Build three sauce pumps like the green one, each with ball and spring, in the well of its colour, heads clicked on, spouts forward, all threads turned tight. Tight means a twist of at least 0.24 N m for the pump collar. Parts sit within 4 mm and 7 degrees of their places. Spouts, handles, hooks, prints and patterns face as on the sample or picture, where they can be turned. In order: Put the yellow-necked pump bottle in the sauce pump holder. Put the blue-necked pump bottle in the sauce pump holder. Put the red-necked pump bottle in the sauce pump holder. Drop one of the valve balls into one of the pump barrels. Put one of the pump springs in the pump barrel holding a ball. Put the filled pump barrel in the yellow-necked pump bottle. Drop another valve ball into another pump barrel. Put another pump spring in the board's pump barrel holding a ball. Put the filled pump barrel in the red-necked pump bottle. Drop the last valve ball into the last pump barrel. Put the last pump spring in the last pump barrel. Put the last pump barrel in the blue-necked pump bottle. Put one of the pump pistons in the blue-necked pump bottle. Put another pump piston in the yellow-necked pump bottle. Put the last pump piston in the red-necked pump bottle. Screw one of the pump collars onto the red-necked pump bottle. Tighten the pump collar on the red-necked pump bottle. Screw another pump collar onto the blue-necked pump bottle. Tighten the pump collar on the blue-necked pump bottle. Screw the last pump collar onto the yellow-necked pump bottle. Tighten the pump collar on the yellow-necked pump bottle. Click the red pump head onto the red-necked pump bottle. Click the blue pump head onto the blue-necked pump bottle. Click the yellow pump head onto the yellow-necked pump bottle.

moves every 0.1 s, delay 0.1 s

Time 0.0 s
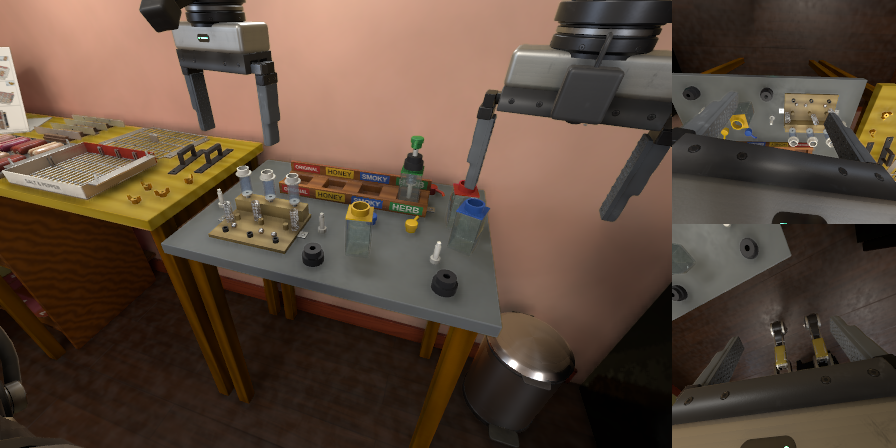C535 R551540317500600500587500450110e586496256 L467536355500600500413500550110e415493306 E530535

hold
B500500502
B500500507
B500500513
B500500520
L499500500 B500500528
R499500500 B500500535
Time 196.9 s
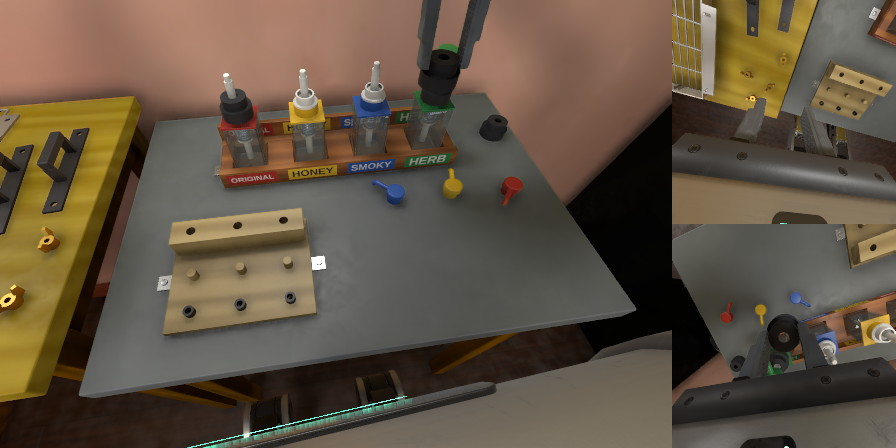C556 R530549342502598479400500492035e589510310 L412538293500600500597500523045e375513239 E489556

R471495530501482500500
R473502529501483500500
R478513523500486500500
R485520517500490500500
R493520509
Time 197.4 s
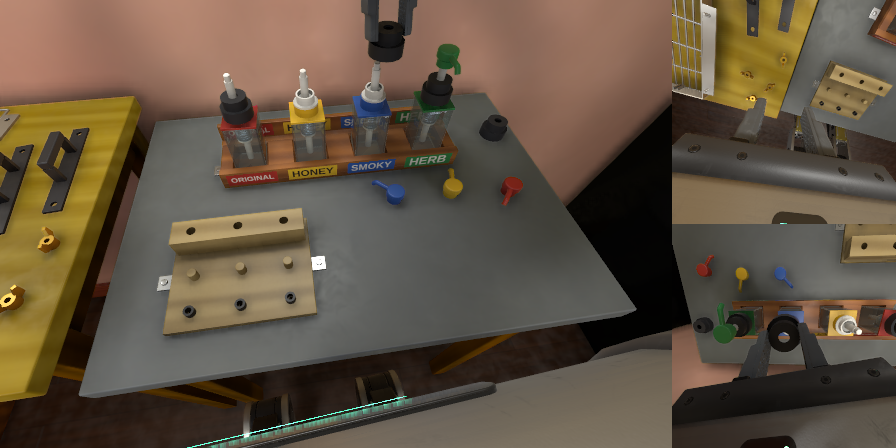C556 R516551356509598480408500462035e563507317 L412538293500600500597500523045e375513239 E489556

R498514504501498501500
R500507501
hold
hold
hold
R500506500
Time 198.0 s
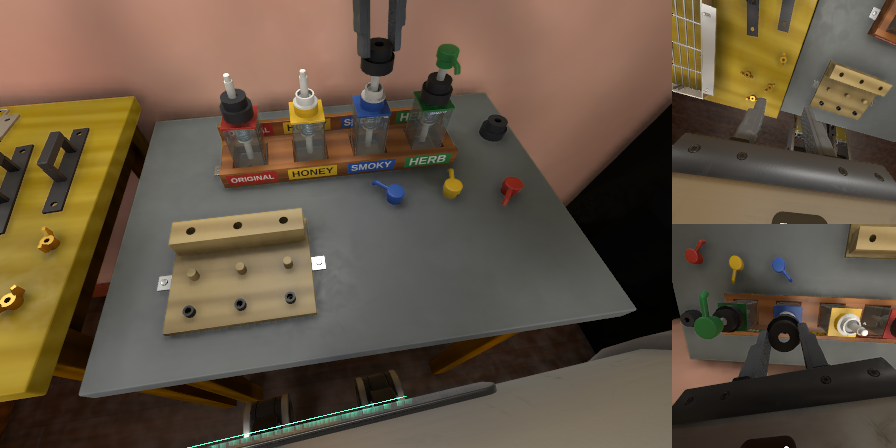C556 R515555357508598481408500460035e562509318 L412538293500600500597500523045e375513239 E489556

R500512500
R500515499
R500514499e502503501
R500511500
R500507500
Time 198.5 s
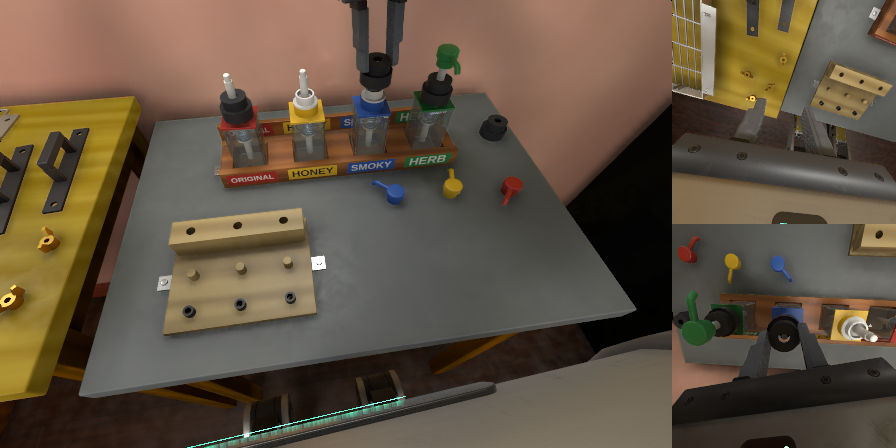C556 R515560357508598481408500460035e563512318 L412538293500600500597500523045e375513239 E489556

R500504500
hold
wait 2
R500500499
R500501498
R500502498
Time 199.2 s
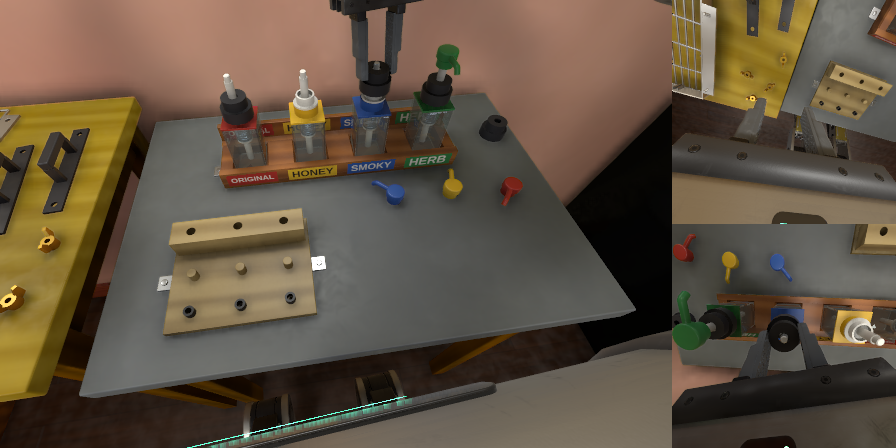C556 R515563357508598481408500460035e564513319 L412538293500600500597500523045e375513239 E489556

R500504499
R500505500
R499505501
R499505502
R499506501
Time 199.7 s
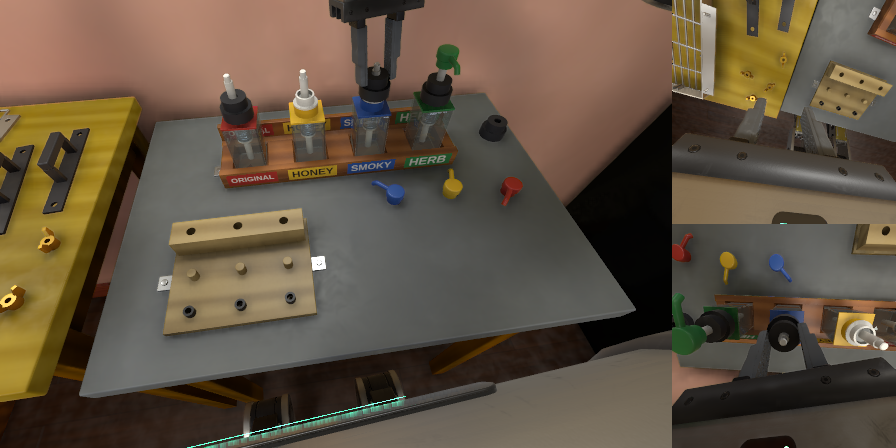C556 R515565357508598481408500460035e564514319 L412538293500600500597500523045e375513239 E489556

R500506500
R500508500499500500500
R500500500499500500500
hold
hold
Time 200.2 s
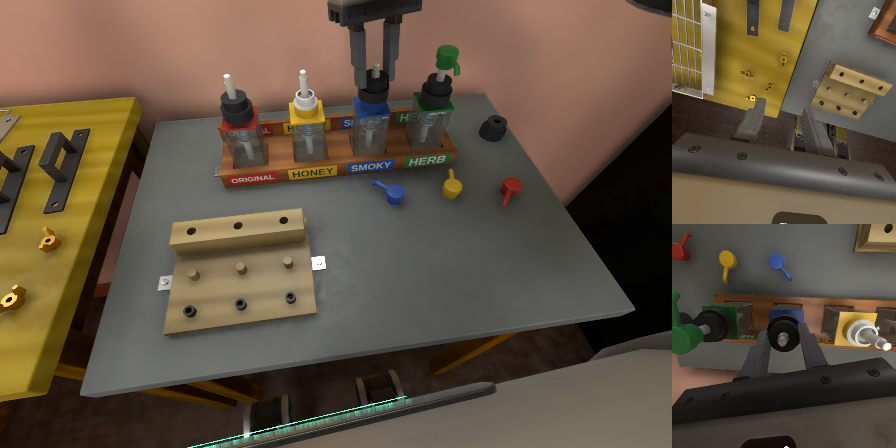C556 R515565357509598481408500460035e563514319 L412538293500600500597500523045e375513239 E489556

hold
hold
hold
R500498500
R500497500
hold
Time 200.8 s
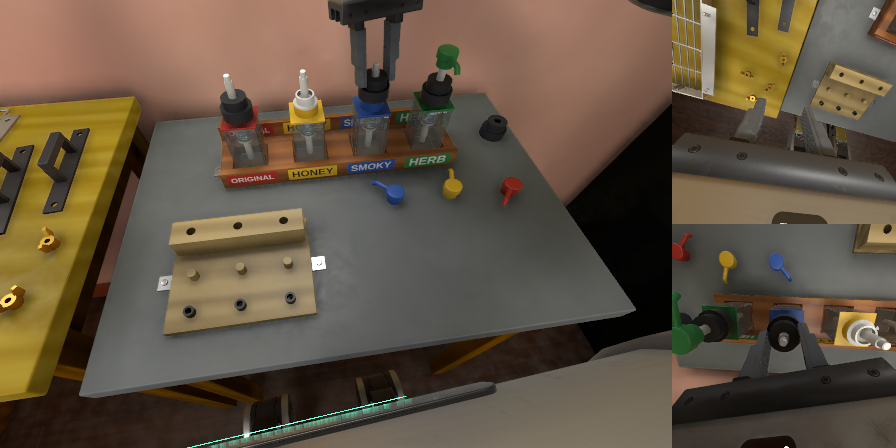C556 R515565357508598481408500460035e563514319 L412538293500600500597500523045e375513239 E489556

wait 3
R500501499
R500502499
R500504500
R500505500
R500500500
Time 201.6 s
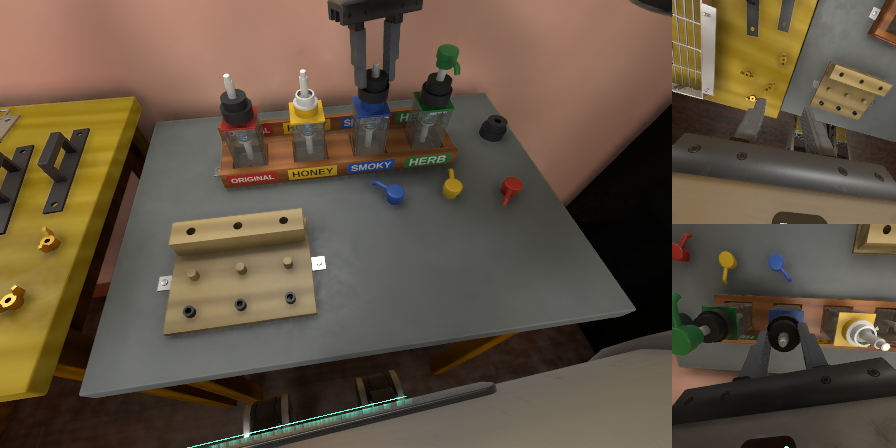C556 R515565357508598481408500460035e564514319 L412538293500600500597500523045e375513239 E489556

hold
hold
hold
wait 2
R500499500
R500497500
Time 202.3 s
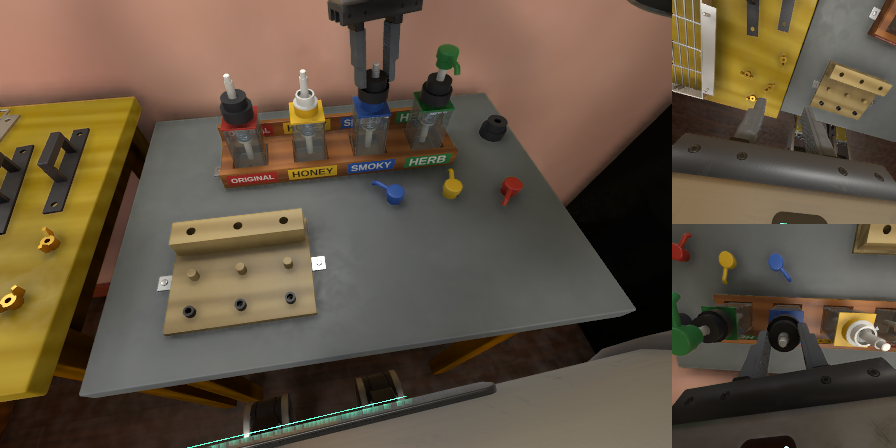C556 R515565357508598481408500460035e564514319 L412538293500600500597500523045e375513239 E489556

hold
R500499500
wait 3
R500501500
R501503500
R501504500
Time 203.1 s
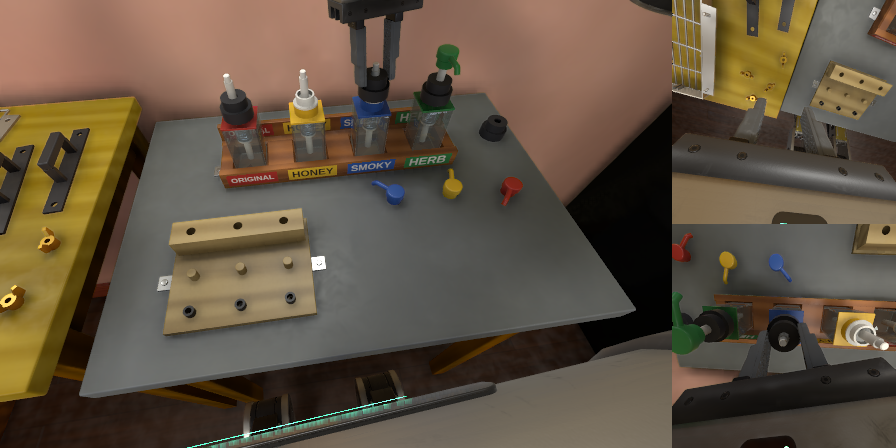C556 R515565357508598481408500460035e564514319 L412538293500600500597500523045e375513239 E489556

R500504500
R500504500
R500504500
R500500500
hold
hold
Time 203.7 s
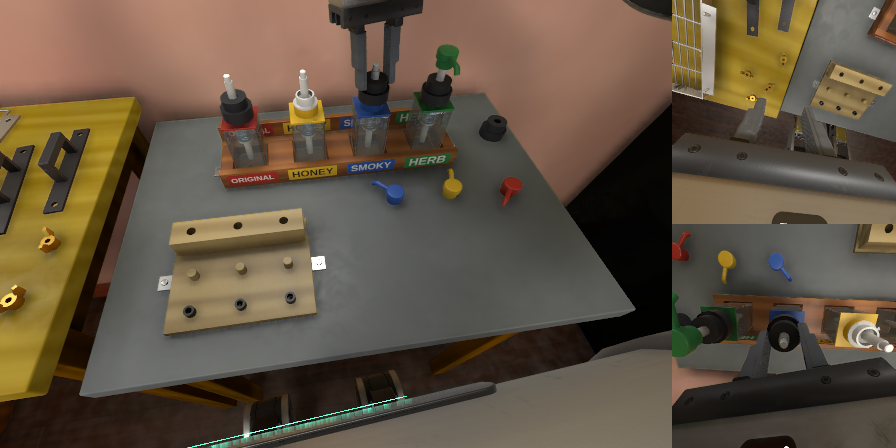C556 R515566357508598481408500460035e564515319 L412538293500600500597500523045e375513239 E489556

hold
hold
hold
R500499500
R500497500
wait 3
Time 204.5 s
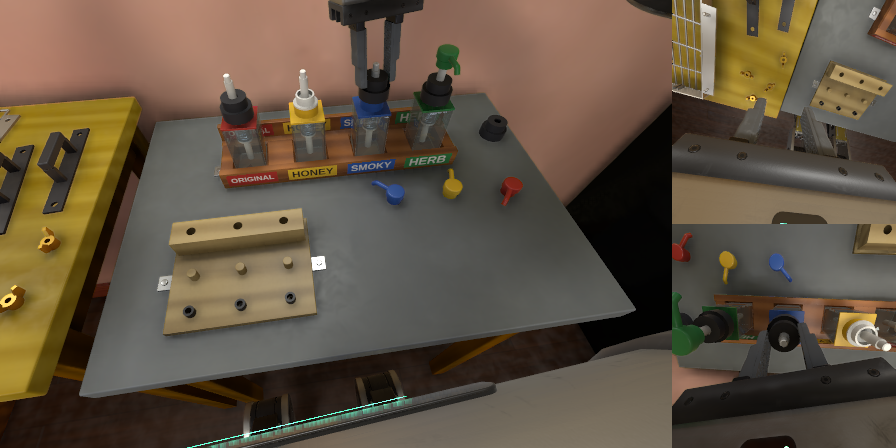C556 R515565357508598481408500460035e564514319 L412538293500600500597500523045e375513239 E489556

hold
R499501501
R499502501
R499503500
R500504500
R500506500
R500500500
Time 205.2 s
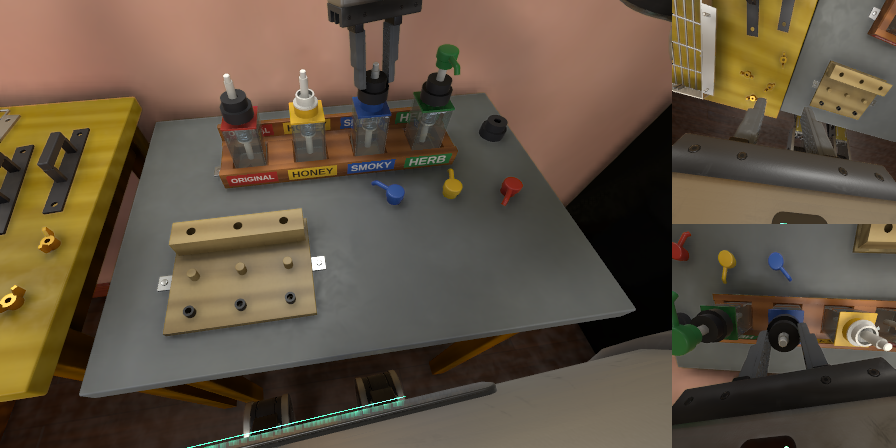C556 R515566357508598481408500460035e563515319 L412538293500600500597500523045e375513239 E489556

hold
hold
hold
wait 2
R500499500
R500497500
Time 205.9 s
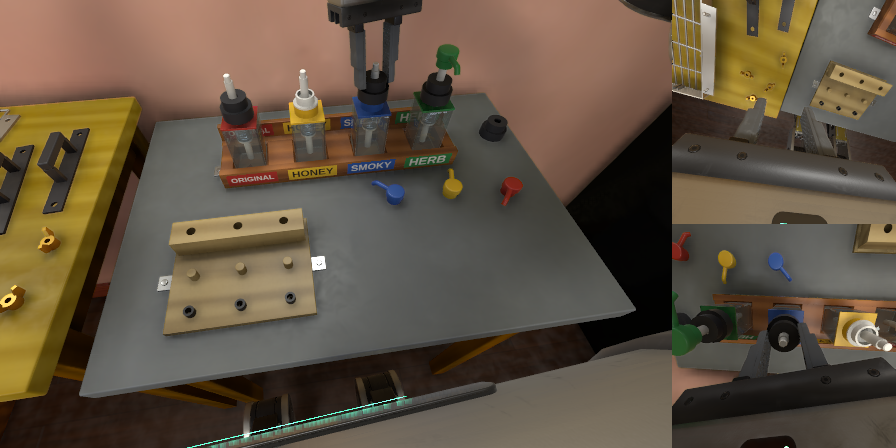C556 R515566357508598481408500460035e563515319 L412538293500600500597500523045e375513239 E489556

hold
hold
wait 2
R500501500
R500502499
R500504499
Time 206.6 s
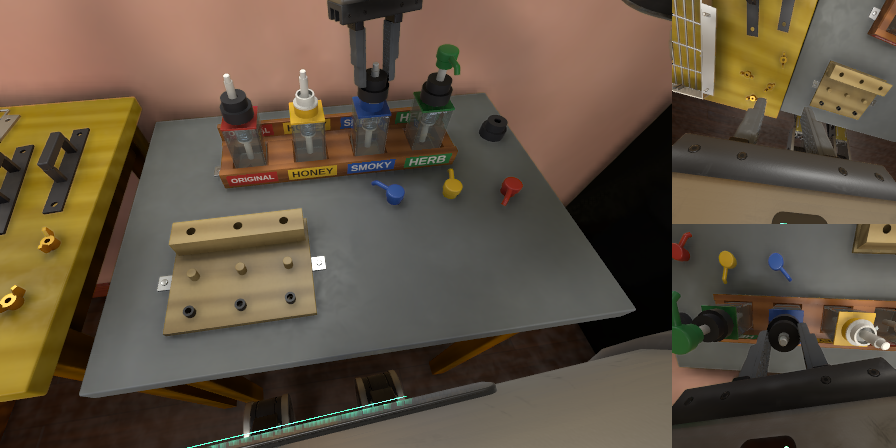C556 R515565357508598481408500460035e563515319 L412538293500600500597500523045e375513239 E489556

R500505500
R500505500
R500500500
hold
hold
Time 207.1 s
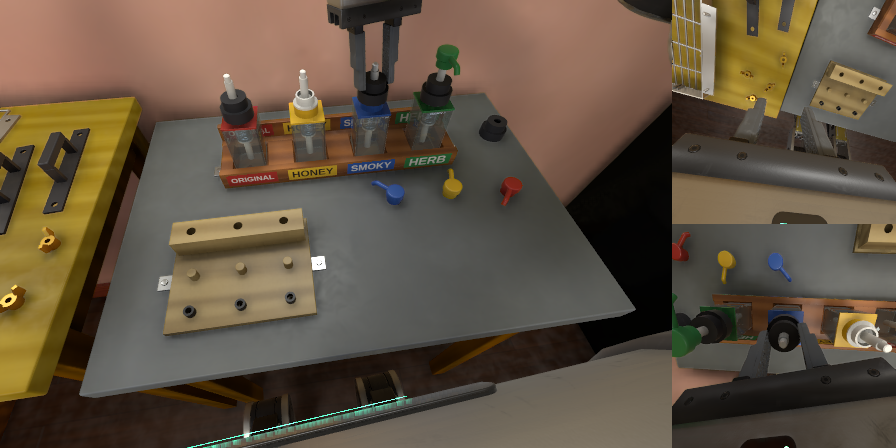C556 R515566357508598481408500460035e564515319 L412538293500600500597500523045e375513239 E489556

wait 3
R501499500
R501498500
R500498500
hold
hold
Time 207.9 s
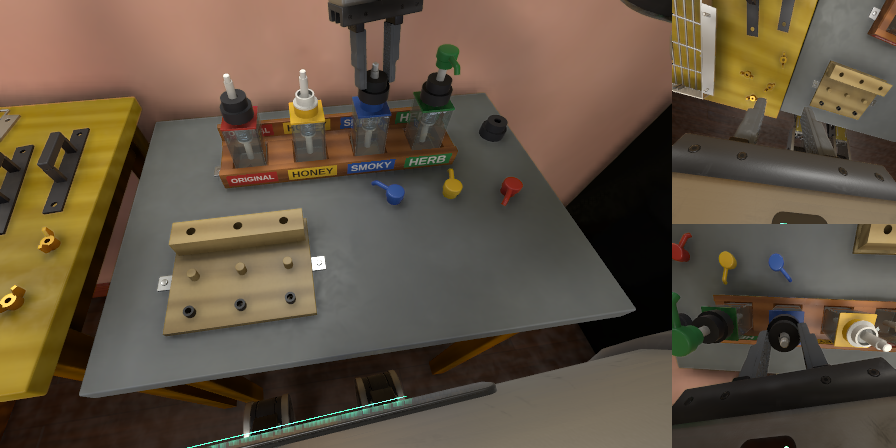C556 R515565357508598481408500460035e564515319 L412538293500600500597500523045e375513239 E489556

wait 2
R500500501
R500501501
R500503501
R500505500
R500505500
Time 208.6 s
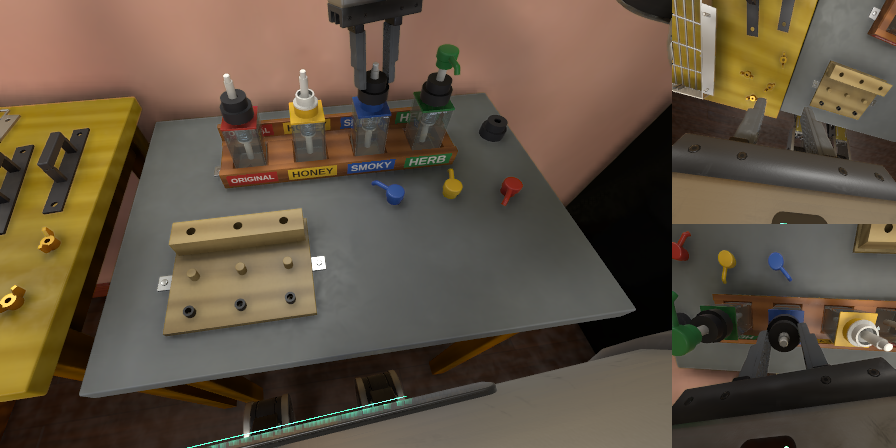C556 R515566357508598481408500460035e564515319 L412538293500600500597500523045e375513239 E489556

R500504500
hold
hold
R500501500500500500510
hold
